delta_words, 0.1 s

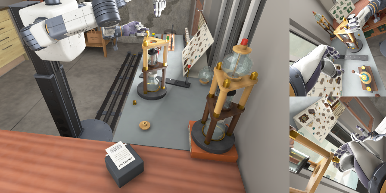R 9 342 1050, 92 -1 -38, 38 -1 92, 17, tips 14 30 124, 24 61 125, 6 62 125, -10 43 56, -22 42 51. L 78 287 1284, 0 100 0, -21 0 98, 45, tips 15 -16 125, 23 -77 125, 6 -77 125, -10 -40 66, -22 -39 60. Base. Camera 710, 0 61 79, 100 0 0

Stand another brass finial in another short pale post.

R right 1 down 6 tipaway 1 tipright 1 close 15t502522493i498489496m499490496r500500500l501499500 L right 0 close 1t500500500i500500500m500500500r500500500l500500500 B500500500
